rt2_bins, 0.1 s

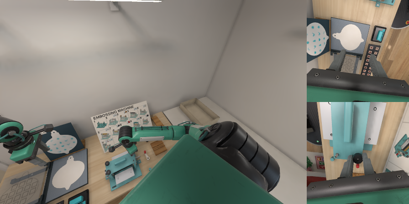R 441 -168 136, 0 0 -100, 100 -2 0, 23. L 608 159 333, 0 0 -100, -95 31 0, 59. Base. Camera 116 -57 844, 54 -52 -66, -69 -73 0

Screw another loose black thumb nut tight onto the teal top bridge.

0 128 128 128 128 128 128 167 128 128 128 128 128 128 117 128 128 128
